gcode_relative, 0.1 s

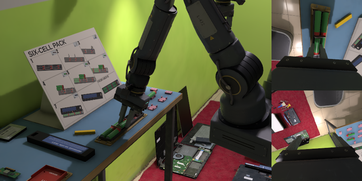R 393 -210 245, 0 0 -100, 0 100 0, 110. L 394 357 31, 25 14 -96, 93 24 27, 17. Base. Camera -486 1208 637, 65 -67 -37, -72 -70 0

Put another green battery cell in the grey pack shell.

T2 G91 G1 X0.0 Y0.0 Z0.0 A0.0 B0.0 C0.0 S31.9
